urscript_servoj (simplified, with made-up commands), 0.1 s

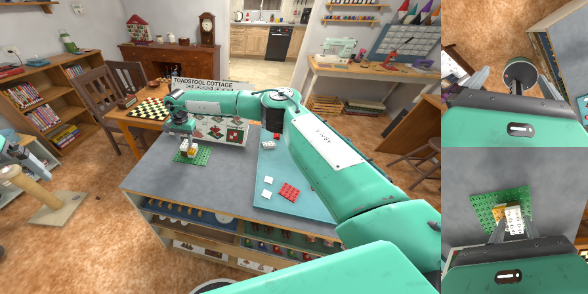R joints 93 4 -103 58 -81 81 -102, 710 22 71, 0 -1 -100, 43 91 -1, 43. L joints 110 77 -86 124 108 -107 73, 416 380 265, -1 0 -100, 39 -92 0, 110. Torso joints 625. Base. Camera 137 -16 561, 71 -16 -68, -22 -98 0
right: servoj([1.6176, 0.0716, -1.7967, 1.0176, -1.4211, 1.4082, -1.7734])
right: rq_move(156)
left: servoj([1.9234, 1.3468, -1.5023, 2.1726, 1.8775, -1.8648, 1.2727])
left: rq_move(0)
set_torso([0.625])
set_base([0.000, 0.000, 0.0000])

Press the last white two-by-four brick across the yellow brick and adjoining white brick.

right: servoj([1.6486, 0.0896, -1.7824, 1.0395, -1.4075, 1.4365, -1.7710])
left: servoj([1.9230, 1.3467, -1.5025, 2.1734, 1.8774, -1.8644, 1.2735])
set_base([0.000, 0.000, -0.0002])
